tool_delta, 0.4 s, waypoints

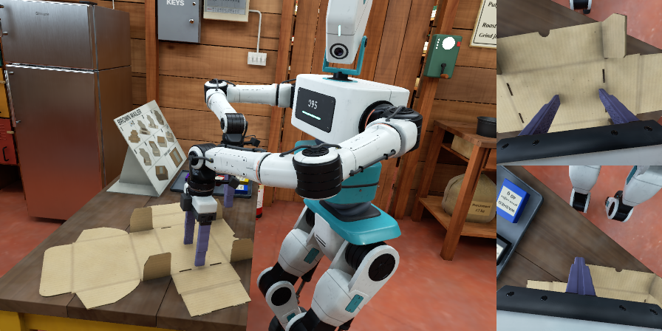R -25 489 994, 0 100 0, 43 0 -91, 0. L -102 526 778, -7 100 -3, 43 0 -91, 92. Base. Camera 541, 3 34 94, 100 -8 0

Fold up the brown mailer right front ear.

R471501497499500501500 L501501516500501500500 B500500500
